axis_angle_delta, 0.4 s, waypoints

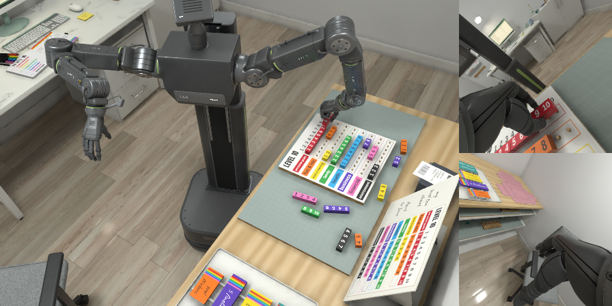R 420 -258 1084, 0 0 -100, 100 0 0, 81, tips 13 -10 103, 18 89 104, 3 90 105, -11 90 102, -24 88 86. L -28 478 887, 1 -1 -100, 36 93 0, 7, tips 13 -25 104, 14 -53 105, 5 -37 58, -8 -31 52, -17 -33 46. Base. Camera 1250 436 2099, -64 -19 -75, -21 97 -8

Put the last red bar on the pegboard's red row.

right position: 0.0 0.0 0.0; thumb: 0.0 0.0 0.0
left position: -0.3 0.1 0.0; rotation: 0.44 0.84 -0.31 0.5; gripper: 0.0; thumb: 0.1 -1.0 -0.3; index: 0.1 1.0 -0.3; middle: 0.0 0.0 0.1; ring: 0.0 0.0 0.0; little: 0.0 0.0 0.0
base: 0.0 0.0 0.0
